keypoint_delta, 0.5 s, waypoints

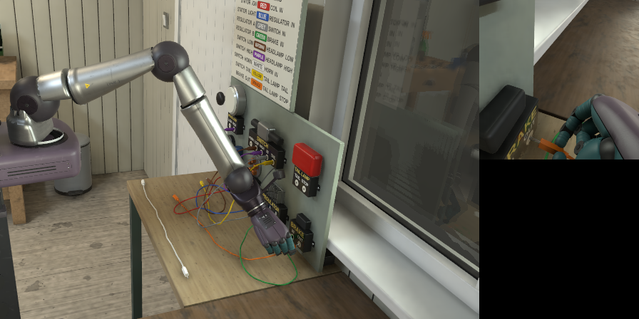R 183 702 1049, 43 88 19, 40 0 -91, 0, tips 15 35 107, 18 55 110, 6 45 62, -10 43 56, -22 42 50. Base. Camera 742, 3 39 92, 100 -7 0

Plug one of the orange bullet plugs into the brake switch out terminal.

R502499502501500500501500500t503511495i502489493r500500500l500500500 B500500500
